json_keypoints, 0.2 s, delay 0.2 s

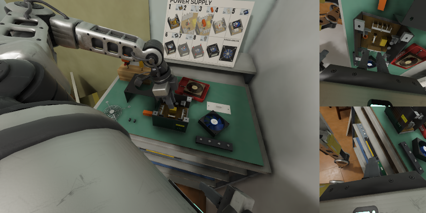R 231 -13 29, 17 76 -63, 86 20 47, 0. L 364 246 124, 16 -28 -94, 87 49 0, 23. Base. Head 44 51. Camera 95 53 505, 45 44 -78, 69 -72 0
{"right": {"points": [211.6, -104.0, 104.8, 222.8, -14.8, 24.6, 240.0, -10.8, 34.0]}, "left": {"points": [344.5, 279.8, 237.0, 382.7, 256.1, 123.8, 345.7, 235.1, 123.6]}, "base": [0.0, 0.0, 0.000], "head": [0.766, 0.889]}

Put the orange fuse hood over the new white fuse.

{"right": {"points": [211.6, -103.9, 104.8, 222.8, -14.8, 24.6, 240.1, -10.8, 34.0]}, "left": {"points": [322.0, 315.3, 241.9, 348.1, 312.1, 122.9, 311.1, 291.1, 122.9]}, "base": [-0.1, 0.1, 0.000], "head": [0.764, 0.888]}
